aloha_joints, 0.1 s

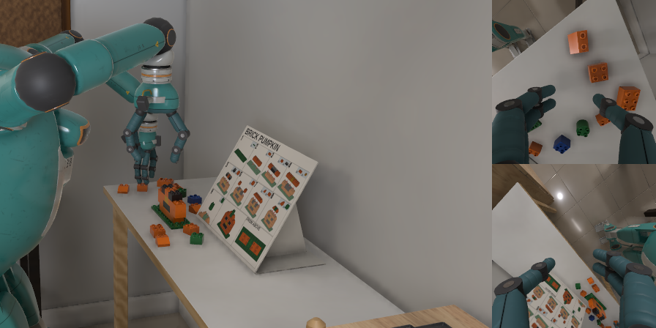R joints 85 96 -49 126 113 -98 -103, 337 -307 326, 1 1 -100, -92 39 -1, 56, tips 0 -37 146, 12 36 147, -12 36 147. L joints 64 95 -80 111 -91 59 97, 365 436 62, 0 -1 -100, 42 91 -1, 56, tips 0 37 146, 12 -36 146, -12 -35 147. Torso joints 470. Base. Camera 234 -1679 681, 20 94 -26, 98 -19 4
[1.115, 1.663, -1.390, 1.933, -1.588, 1.025, 1.689, 0.44, 0.000, 0.037, 0.146, 0.012, -0.036, 0.146, -0.012, -0.035, 0.147, 1.479, 1.677, -0.851, 2.199, 1.976, -1.709, -1.792, 0.45, 0.000, -0.037, 0.146, 0.012, 0.036, 0.147, -0.012, 0.036, 0.147, 0.470, 0.000, 0.000, 0.000]

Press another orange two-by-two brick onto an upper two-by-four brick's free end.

[1.138, 1.711, -1.481, 1.881, -1.549, 0.960, 1.771, 0.44, 0.000, 0.037, 0.146, 0.012, -0.035, 0.147, -0.012, -0.036, 0.147, 1.484, 1.680, -0.847, 2.200, 1.979, -1.712, -1.791, 0.45, 0.000, -0.037, 0.146, 0.012, 0.036, 0.147, -0.012, 0.036, 0.147, 0.469, 0.000, 0.000, 0.000]
